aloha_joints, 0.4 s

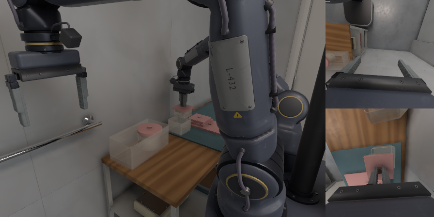R joints -15 49 -47 71 16 64 68, 564 -334 177, -1 0 -100, 100 -4 -1, 11. L joints 11 7 -2 80 -19 88 -14, 406 398 387, 0 0 -100, 0 100 0, 110. Torso joints 576. Base. Camera -13 567 534, 59 -73 -34, -78 -63 0
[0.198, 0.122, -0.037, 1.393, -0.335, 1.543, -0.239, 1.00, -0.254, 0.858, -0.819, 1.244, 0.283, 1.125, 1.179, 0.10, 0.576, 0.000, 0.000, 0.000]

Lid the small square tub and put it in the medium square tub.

[0.198, 0.121, -0.037, 1.393, -0.335, 1.545, -0.240, 1.00, -0.210, 0.952, -0.791, 1.198, 0.320, 1.066, 1.183, 0.00, 0.576, 0.000, 0.000, 0.000]
